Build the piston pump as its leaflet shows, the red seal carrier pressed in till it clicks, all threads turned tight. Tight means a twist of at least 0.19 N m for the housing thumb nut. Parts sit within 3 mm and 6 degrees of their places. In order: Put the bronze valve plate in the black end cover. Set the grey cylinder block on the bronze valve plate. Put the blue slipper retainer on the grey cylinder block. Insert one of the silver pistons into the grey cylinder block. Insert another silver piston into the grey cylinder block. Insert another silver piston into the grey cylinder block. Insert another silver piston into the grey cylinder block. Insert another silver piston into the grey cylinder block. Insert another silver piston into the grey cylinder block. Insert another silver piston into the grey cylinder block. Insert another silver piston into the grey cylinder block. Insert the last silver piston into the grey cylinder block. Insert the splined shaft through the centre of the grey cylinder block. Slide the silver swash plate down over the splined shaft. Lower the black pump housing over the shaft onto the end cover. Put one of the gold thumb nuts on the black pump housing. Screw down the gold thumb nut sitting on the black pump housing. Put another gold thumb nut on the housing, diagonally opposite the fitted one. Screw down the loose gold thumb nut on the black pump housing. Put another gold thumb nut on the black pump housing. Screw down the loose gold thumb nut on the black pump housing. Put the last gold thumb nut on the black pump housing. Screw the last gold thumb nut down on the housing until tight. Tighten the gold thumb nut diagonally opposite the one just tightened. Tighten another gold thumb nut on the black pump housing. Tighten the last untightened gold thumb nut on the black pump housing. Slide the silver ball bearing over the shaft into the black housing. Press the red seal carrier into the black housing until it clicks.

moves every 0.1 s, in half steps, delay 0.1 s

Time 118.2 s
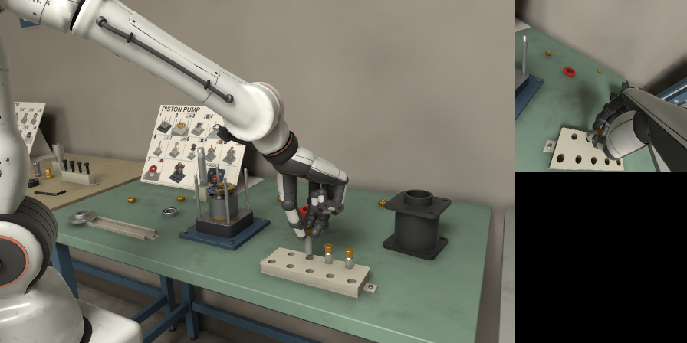C516 R520583437500600500578500562004t522554676i534582678m509577677r486558584l470558576e411471383

R468434530500508500500r500501496l500501497
R457446545500514500500
R450454554499518502500
R445462558499520502500r499502498l500501499
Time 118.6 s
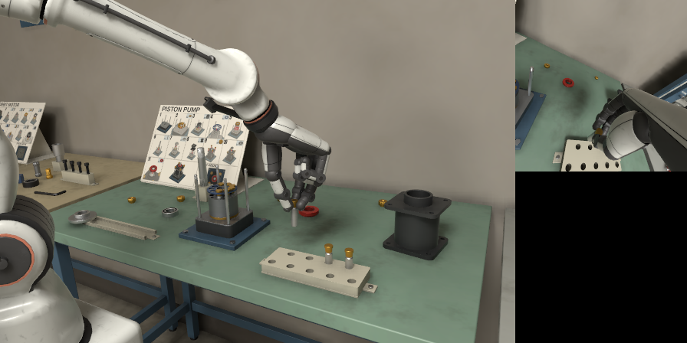C516 R512571446501600500584500554004t522554675i534582678m509577677r486559581l469559573e401472378

R445468558501520503500
R444472560501520503500
R438472566499522502500
R433474570500524500500
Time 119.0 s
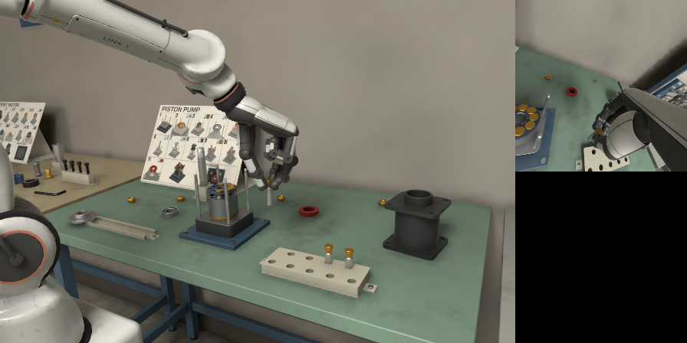C516 R499564460501600499592500539004t522554675i534582678m509577677r486561580l469560573e399472373

R430474575502526501500
R426476577501526503500
R426480577498524503500
R427484576498524503500
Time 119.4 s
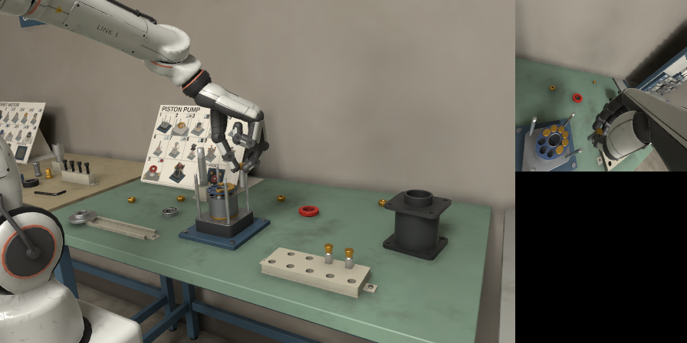C516 R484558476502600500598498520004t522554675i534582678m509577677r486561580l469560572e404471376

R432490572500522504500
R439500564500516504500
R453512549500508504500
R466520534500504504500
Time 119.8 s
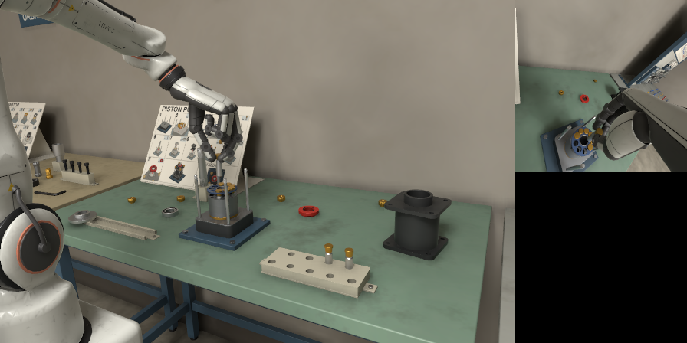C516 R471558490501600500600499507004t522554675i534582678m509577677r486561580l469560572e409471386

R484528516
R495526504
R498516499t499507498m499497499
Rt499508498
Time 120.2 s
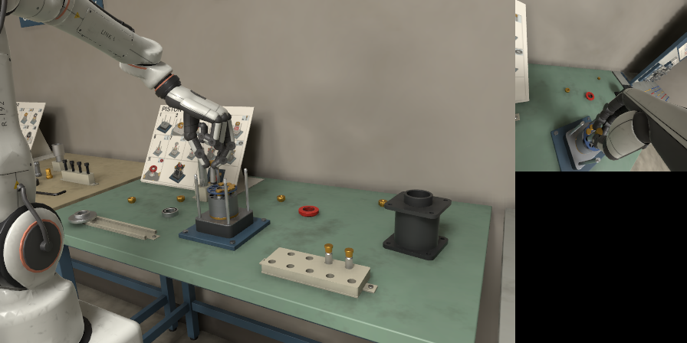C516 R468563493500600499600500506004t522554675i534581678m509577677r486561580l469560572e410472389

Rt499506498r500501499
Rt500505498i499496498m500498499
hold
Rt501506499
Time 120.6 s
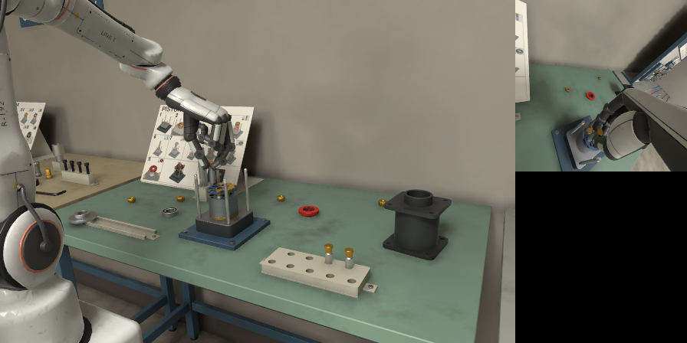C516 R468563493500600499600500507004t521554675i534581677m508577677r486561579l469560572e410472389

hold
hold
R502498497
hold
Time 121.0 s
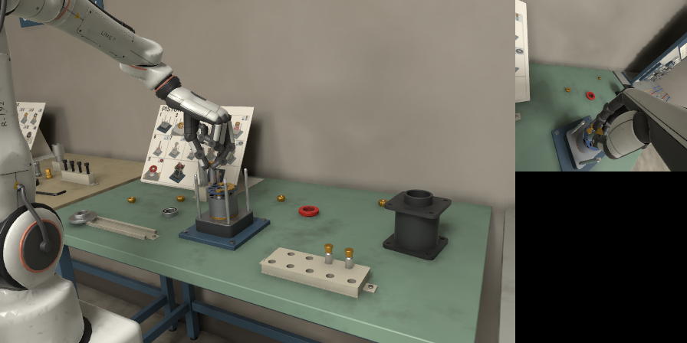C516 R468563492500600499600500507004t521554676i534581677m508577677r486561579l469560572e410472389

hold
hold
R502502497500500496500
R502504497499500490500
R499506497
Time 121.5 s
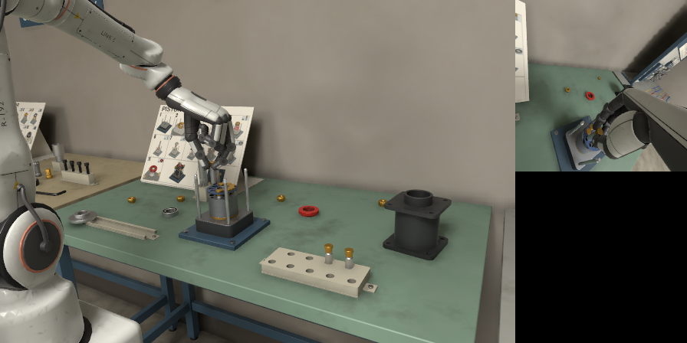C516 R469563492502600499600498507004t521554676i534581677m508577677r486561579l469560572e409472389

R499510497
R501512498
R501510498
R501512498
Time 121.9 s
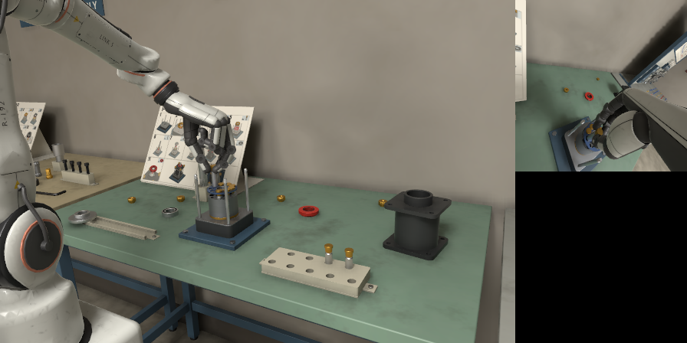C516 R469565492504600499600496507004t521554676i534581677m508577677r486561579l469560572e410472390

R501514498
R500516500
R499516497
R499516497
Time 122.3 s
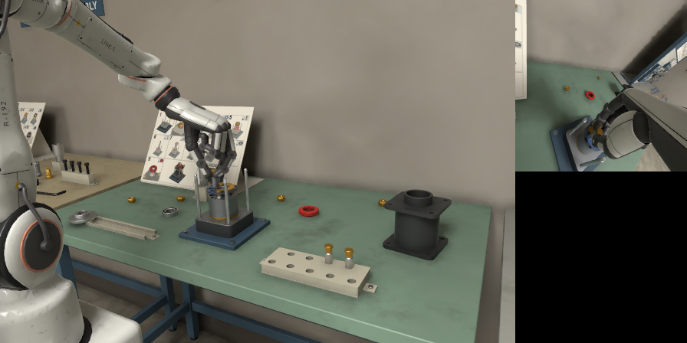C516 R469569492504600499600496507004t521554676i534581677m508577677r486561579l469560572e410472391

R501514498
R501512498
R501508498
hold
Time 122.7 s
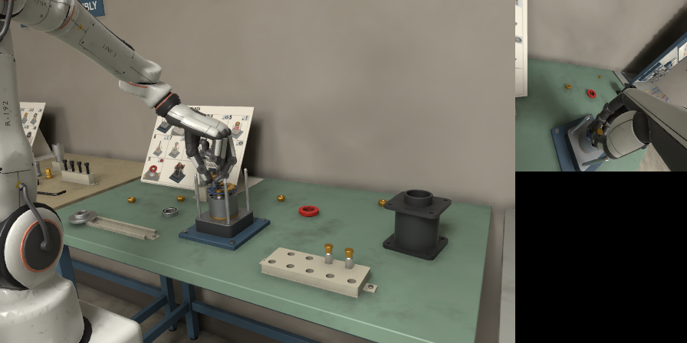C516 R469572492504600499600496507004t521554676i534581677m508577677r486561579l469560572e410472392

R501500498
hold
hold
Rt500503499i499497499m500499500
Rt500501500i500499500m500499500
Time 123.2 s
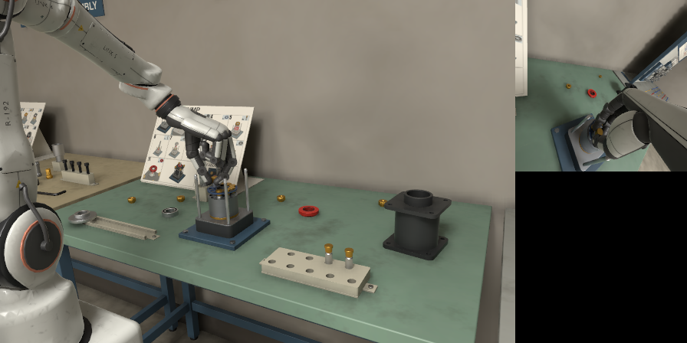C516 R469573492504600499600496507004t521554676i534581677m508577677r486561579l469560572e410472392

Rt500499500i500501500m500501500
Rt500498500i500502500m500502500
Rt500498500i500503500m500503500
Rt500497500i500503500m500503500
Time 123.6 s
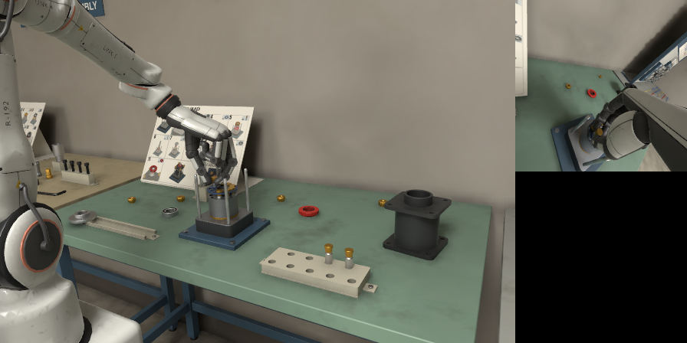C516 R469573492504600499600496507009t521551676i534584677m508579678r486561579l469560572e410472392

Rt500492500i500508500m500510500r500498505l501497503
Rt501492500i500508500m500510500l500498504
Ri500505500r500497510l501497508
Rt500498500i500500501r500499506l500499505
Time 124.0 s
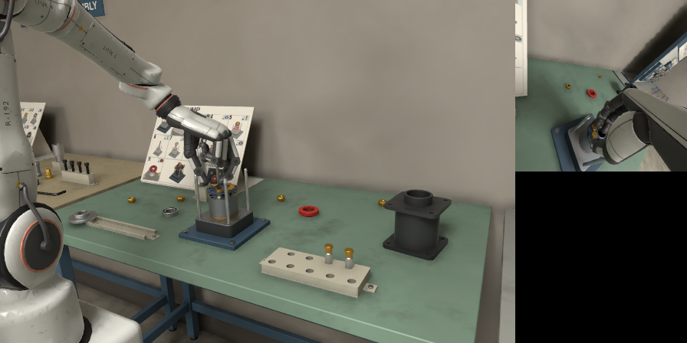C516 R469573492504600499600496507026t521543676i534592677m508589678r486559585l469557577e410472392

R499490497r500500505
R499476497r500500503l501500502
R503464495r500500503l501500502
R513456487500498500500r500500503l501500502
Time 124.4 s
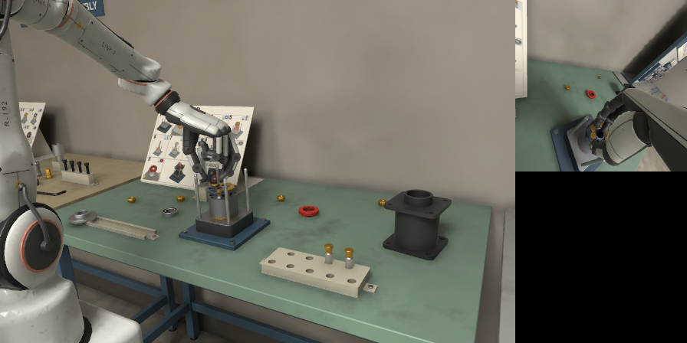C516 R469568492504600499600496507026t521543676i534590678m508590678r486558591l469556582e410472390

R528456472500490500500r500499502l500500502
R546462453500482500500r500499502l500500502
R559472440499474502500
R564482435502468501500l501499501
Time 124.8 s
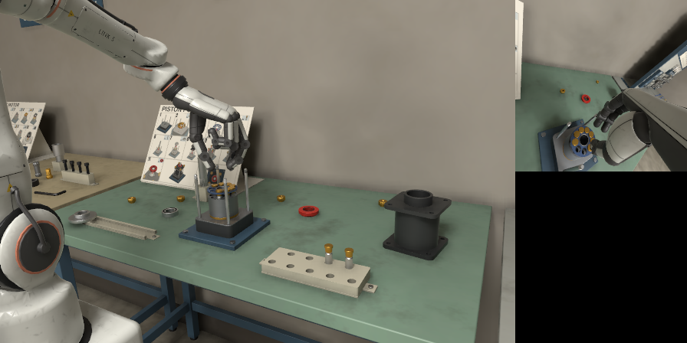C516 R478560483503600499598497520026t521543676i534590678m508590678r486557594l469556584e407471380

R567490433502464501500
R567496430500464500500
R564498435501468498500
R556500445501472498500
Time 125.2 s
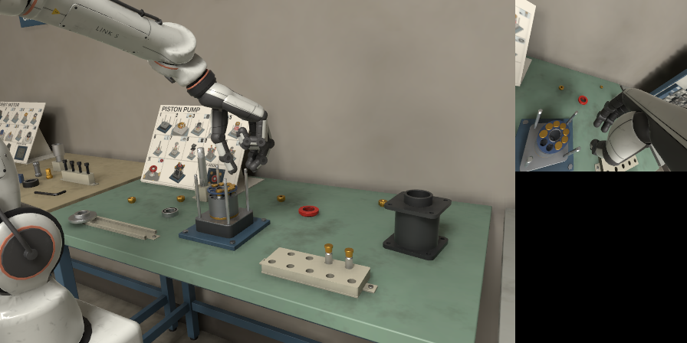C516 R492560469502600500589498545026t521543676i534590678m508590678r486557594l470555584e400472372

R551502449501474498500
R549504452501476498500
R549506452501476498500
R549506452500474500500
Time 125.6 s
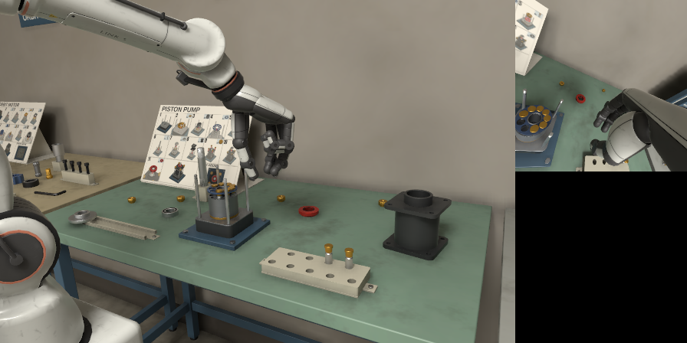C516 R503561458502600501578498562026t521543676i534590678m508590678r486557594l470555584e398472375

R550508451498474499500
R549510452498474499500
R550514451500474500500
R552520447500472500500
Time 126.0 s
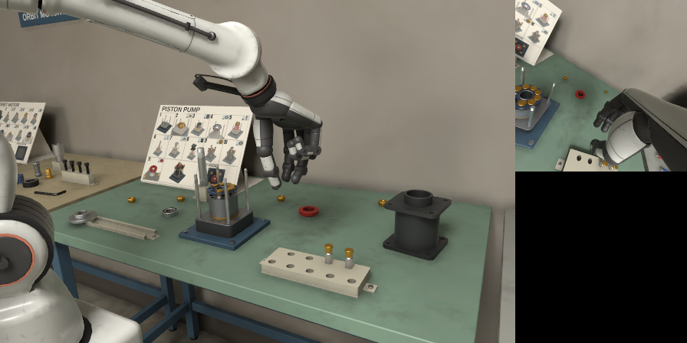C516 R513563448501600501564499577026t521543676i534590678m508590678r486557594l470555584e404471380

R557528443498468499500
R558536441498466499500
R556546445499468502500
R544556456499476502500
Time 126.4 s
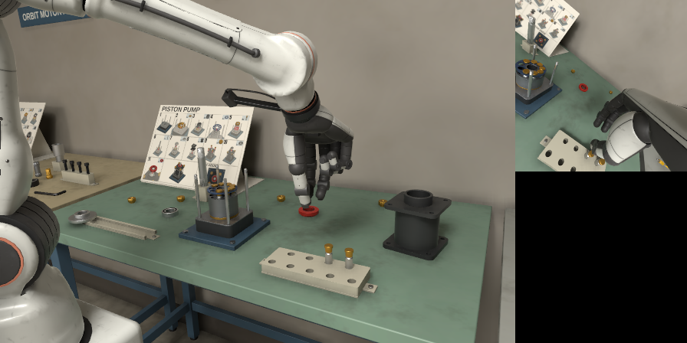C516 R526570436501600501543499590026t521543676i534590678m508590678r486557594l470555584e420472384

R533562468498484499500
R515556483
R505544491498498499500
R499524497
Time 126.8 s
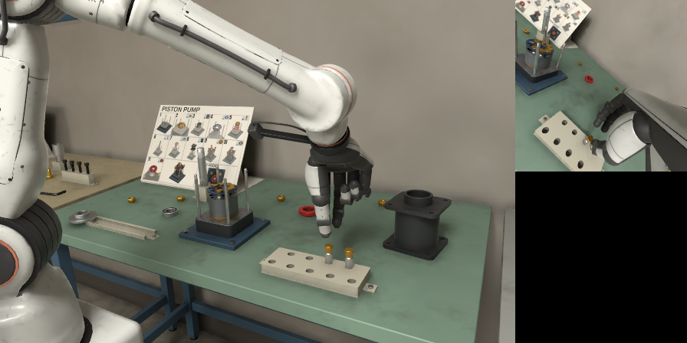C516 R530583431500600500536500593026t521543676i534590678m508590678r486557594l470555584e431474385

hold
hold
hold
hold
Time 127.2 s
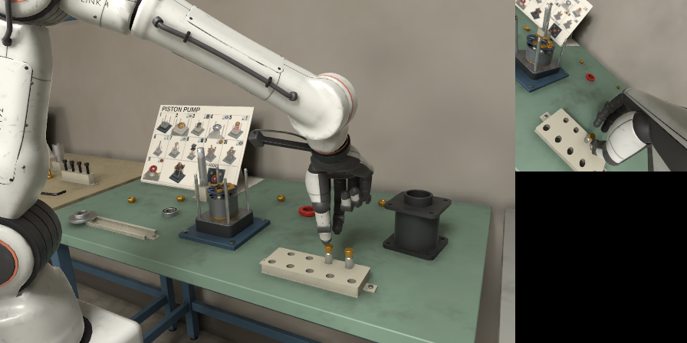C516 R530584431500600500536500593026t521543676i534590678m508590678r486557594l470555584e431474385

hold
hold
R497498501
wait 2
R499502502
R497514501
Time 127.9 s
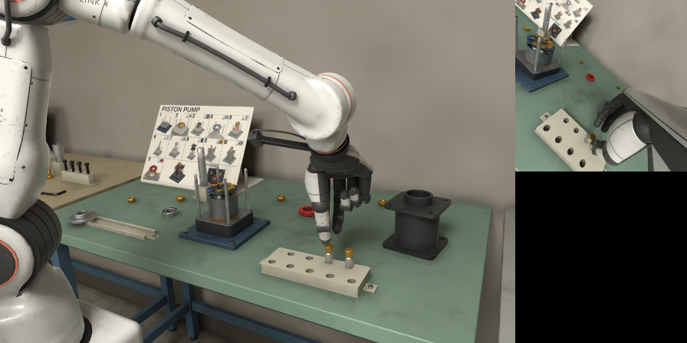C516 R530584431501600500536500593026t521543676i534590678m508590678r486557594l470555584e431474385

R498528499
R498532499
R498528499
R498520499
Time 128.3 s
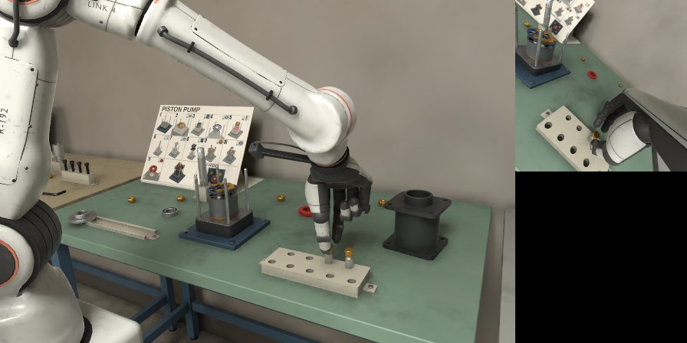C516 R530590431500600500536500593026t521543676i534590678m508590678r486557594l470555584e434475386

R498516499
R498508499
hold
hold
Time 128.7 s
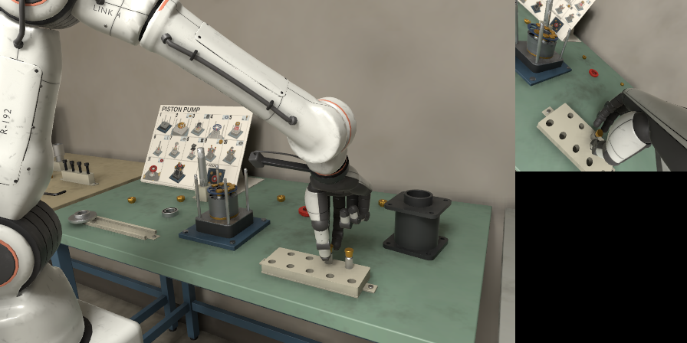C516 R530592431500600500536500593026t521543676i534590678m508590678r486557594l470555584e435476386

Rt500502500i500496500m500498500
Rt500504500i500494500m500496500
Rt500504500i500494500m500496500
Rt500504500i500494499m500495500
Rt500504500i500494500m500496500
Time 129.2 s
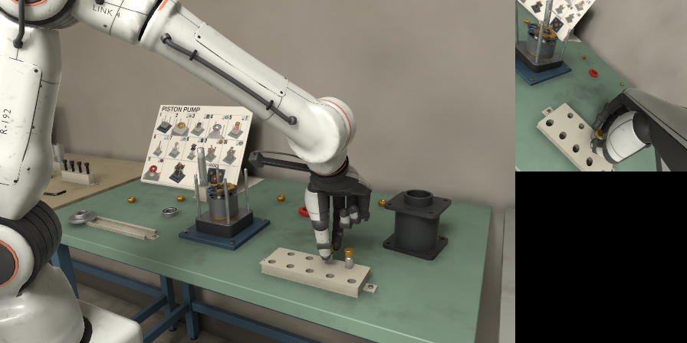C516 R530592431500600500536500593017t521547676i534584678m508586678r486557594l470555584e435476386

Rt500504500i500495500m500495500
Rt500504500i500495500m501495500
Rt500504500i500494500m501495500
Rt500502499i500498499m500500499
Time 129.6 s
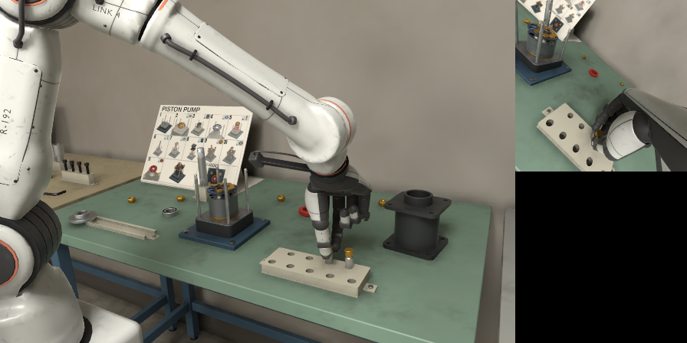C516 R530592431500600500536500593008t521550677i534578678m509581678r486557594l470555584e435476386

Rt501507498i499498499m499498499r500500498l500501499
Rt501511496i498497498m499496497r500500496l501500496
Rt501512496i498495498m500494497r500500496l501501496
Rt501509497m500495498r500500496l501501496
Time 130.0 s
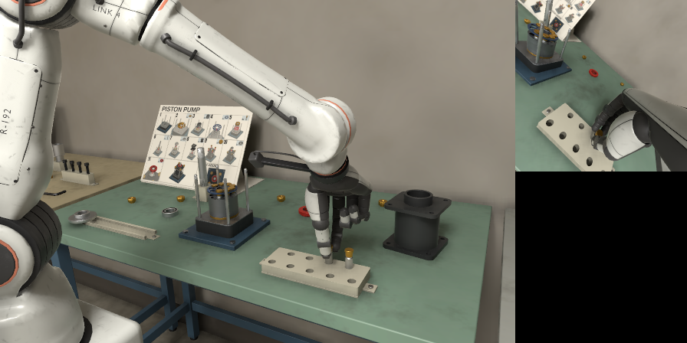C516 R530592431500600500536500593005t522552676i534578678m509581678r486557591l470556582e435476386

R497488501r500500496l501501496
R497474501r500500496
R498460499t500507499r500501496l500501497
R500452500i499496499r500501496l500501497
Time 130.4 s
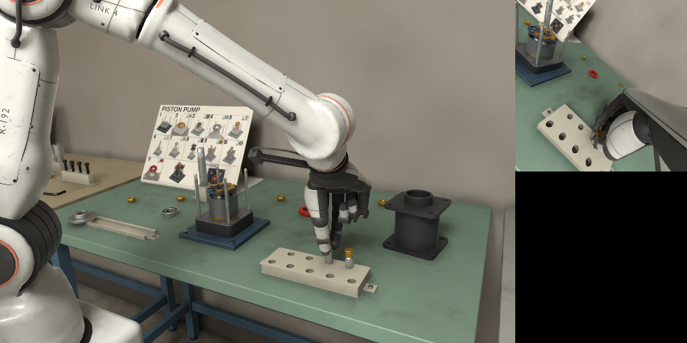C516 R530589431500600500536500593005t522553676i533577678m509580678r486557586l470557577e432475385

R496440502t500507498r500501496l500501497
R491428507r499501496l500501497
R478416517
R464418530t500509497r499502498l500501498
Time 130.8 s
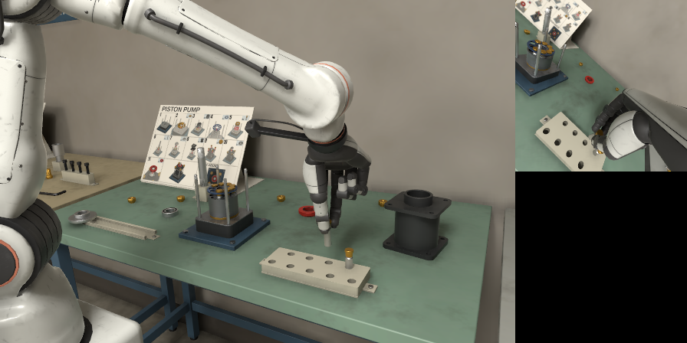C516 R529575432501600500537499593005t522552676i533577678m509580678r486558582l470558573e425473385

R451424543t500511497i499495498m500495498l500501499
R442436552r500502499
R434448561t500511497i499494498m500494498r500502499
R431460562
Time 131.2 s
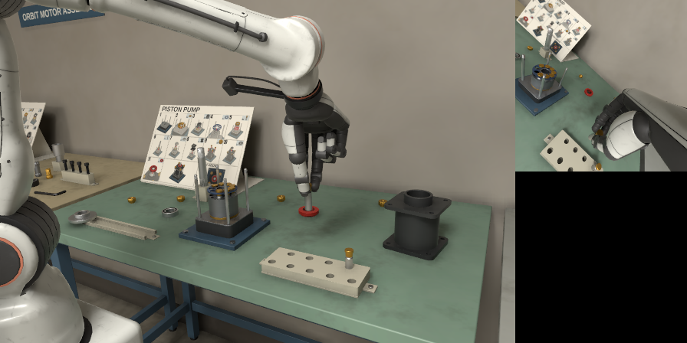C516 R518560442501600500537500593005t521552676i533577678m509580678r486560580l469560572e412471383

R426470566
R424474566
R423480568
R426484566
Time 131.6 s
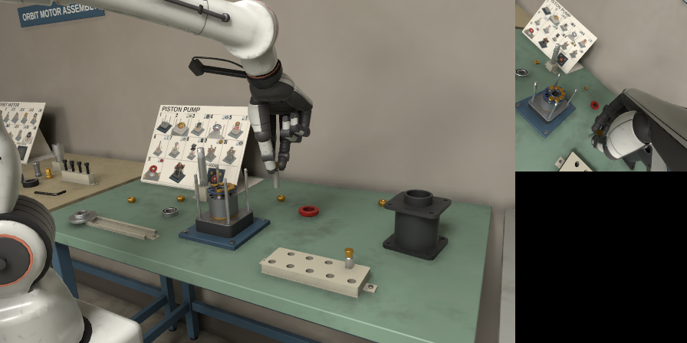C516 R502554457501600499537500593005t521552676i534576678m509580678r486561580l469560572e402471379

R424490566
R424492566
R423496568
R425500567
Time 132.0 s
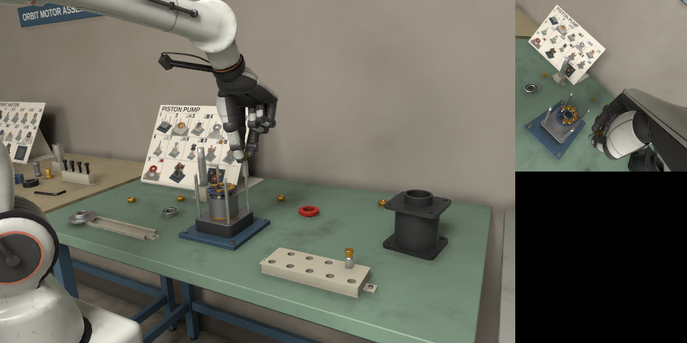C516 R485552472501600499537500593004t521552676i534576678m509580678r486561580l469560572e399472374

R430508563
R437518556
R451528543
R469536528
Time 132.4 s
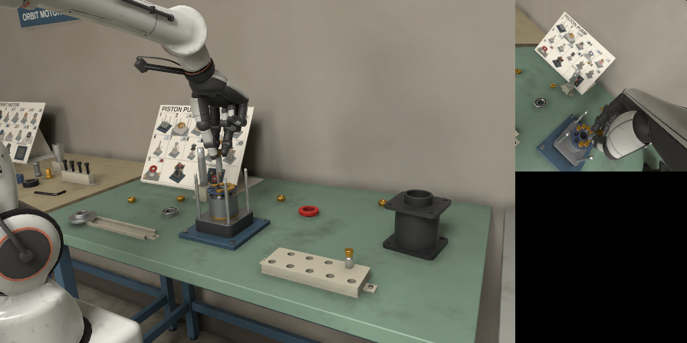C516 R471554485501600499537500593004t521552676i534576678m509580678r486561580l469560572e401472373

R486536512
R495532504
R500518500
R501506498
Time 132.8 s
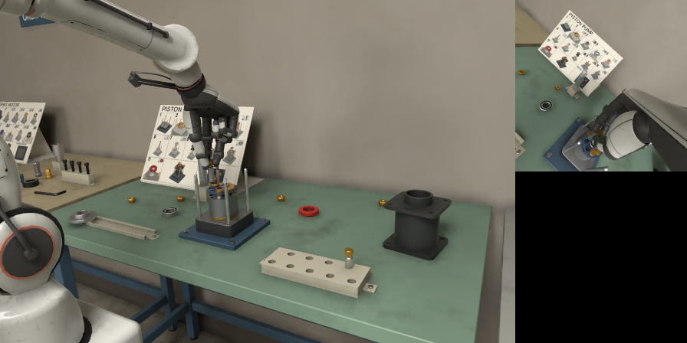C516 R467562488501600499536500593004t521552676i534576678m509580678r486561580l469560572e402472374

R501500498502500501500
hold
hold
hold
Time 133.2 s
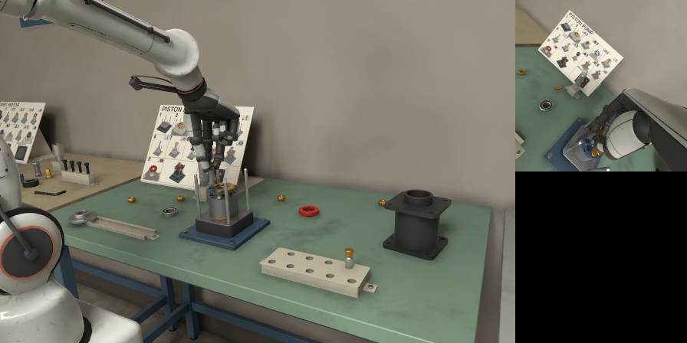C516 R468562488500600500536500593004t521552676i534576678m509580678r486561580l469560572e402472374

Ri499496499m499494497
hold
R502498497
hold
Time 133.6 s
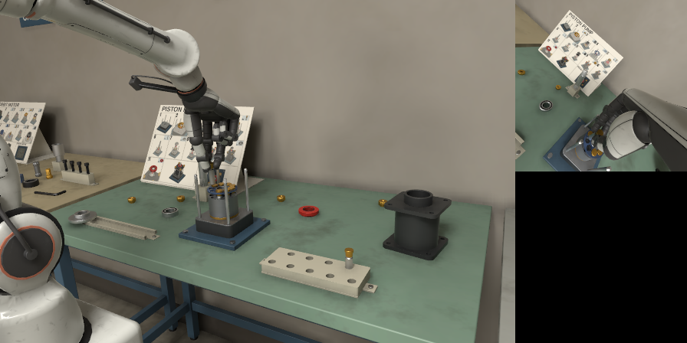C516 R468562488500600500536500593004t522553676i534576678m508580678r486561580l469560572e402472374

hold
R498500499
hold
R498500499496500502500
R497502501490500506500
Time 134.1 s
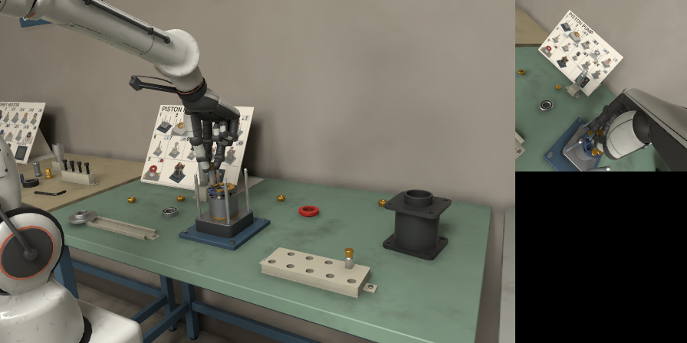C516 R468562488500600500536500593004t522553676i534576678m508580678r486561580l469560572e402472375

R499506502488500505500
R499508502
R500508500
R501508498
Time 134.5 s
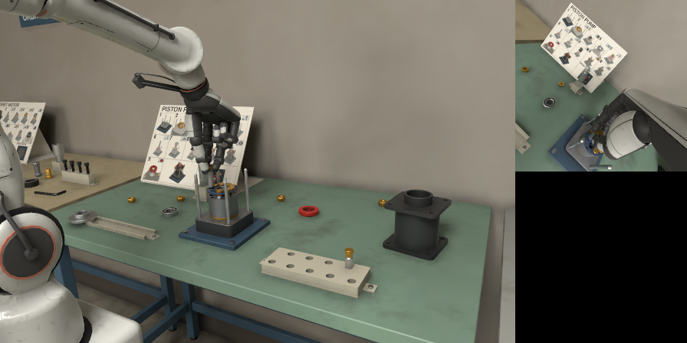C516 R467564488497600494537507593004t522553676i534576678m508580678r486561580l469560572e405471377

R501510498
R501512498
R499514497
R499514497
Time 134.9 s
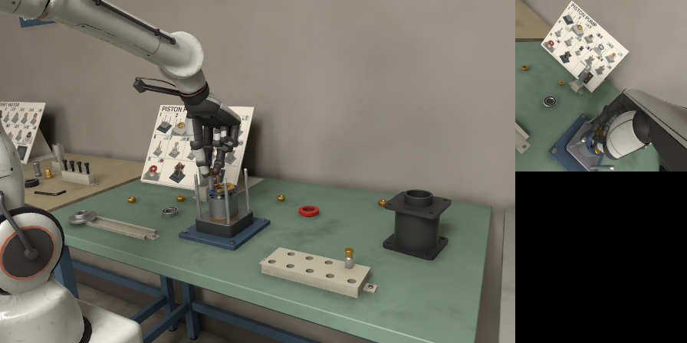C516 R467567488498600494536507593004t522553676i534576678m508580678r486561580l469560572e405471378

R501516498
R500516500
R500516500
R501514498
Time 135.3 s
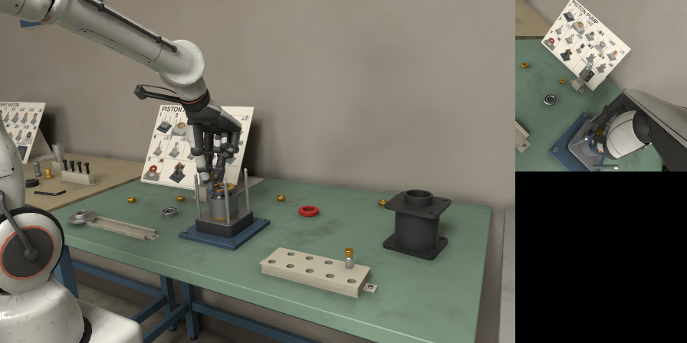C516 R467570488498600494536507593004t522553676i534576678m508580678r486561580l469560572e406471379

R499512497
R499508497
R500504500
R500502500
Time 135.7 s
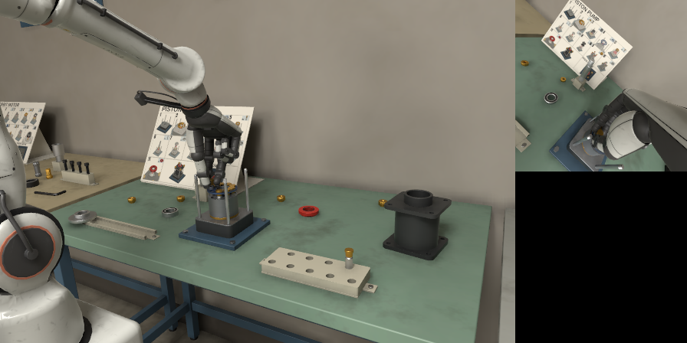C516 R467573488498600494536507593004t522553676i534576678m508580678r486561580l469560572e406471380

hold
hold
hold
Rt499505499i500498499m500497499
Rt500501500i500499500m500499500
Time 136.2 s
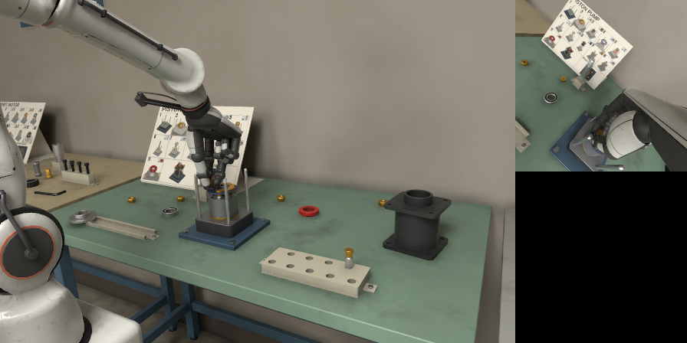C516 R467573488498600494536507593004t522553676i534576678m508580678r486561580l469560572e406471380

Rt500499500i500501500m500501500
Rt500499500i500502500m500502500
Rt500498500i500503500m500502500
Rt500497500i500503500m500503500
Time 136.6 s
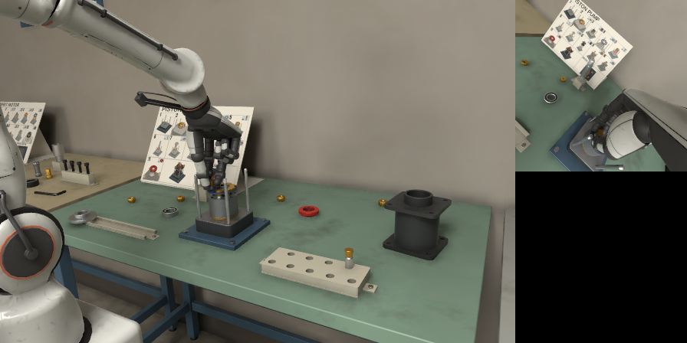C516 R467573488498600494536507593008t521551677i534578678m508582678r486561580l469560572e406471380

Rt500492500i501515501m500509500r500499502l501498504
Ri499511500m501511500r500497509l500498504
Rm501511500r500499507l501497508
Rt500499500m501509500r500499504l500499505
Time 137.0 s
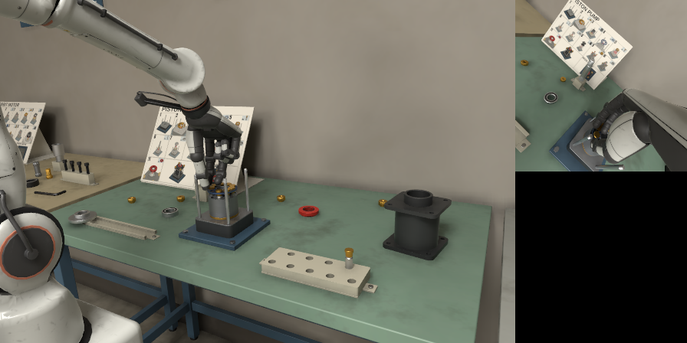C516 R467573488498600494536506593026t521543677i534590679m509590677r486558585l469558576e406471380

Rr500500503l500500504
Rm500503501l500500502
R501492498m500501502r500500503l501500502
R501478498m500500502r500500503l501500502
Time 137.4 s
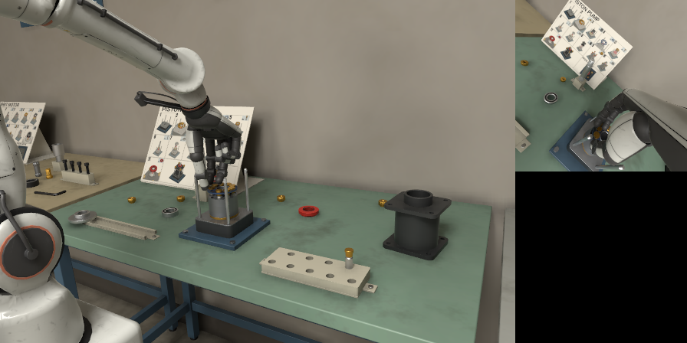C516 R467573488498600494536506593029t521543677i533591679m509596677r486558589l469557581e406471379

R501464498m500496501r500500503l501500502
R501456498m500494500
R512458488m500495499r500499502l500499501
R529466475l500499501
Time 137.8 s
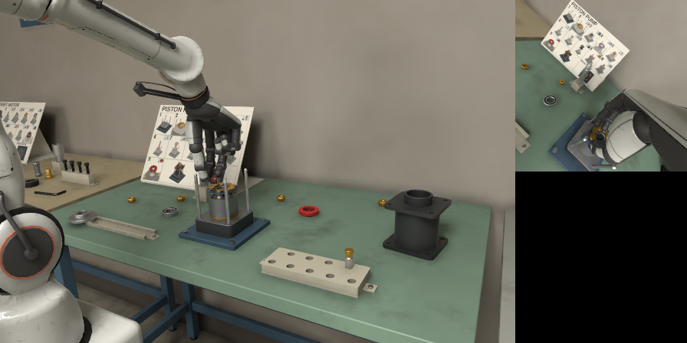C516 R467565488498600494536506593027t521543677i533591679m509592679r486558592l470556584e404471377

R548480458502502501500
R563492444502504501500
R574502434501506498500
R578510430501506498500
